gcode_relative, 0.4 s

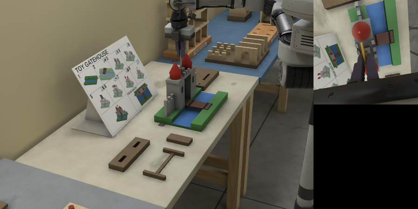R 764 -115 245, 3 -11 -99, -98 -19 0, 7. Base. Camera -174 1211 839, 56 -69 -45, -79 -62 -4

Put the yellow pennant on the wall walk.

G91 G1 X0.0 Y0.0 Z1.0 A0.0 B0.0 C0.0 S19.7
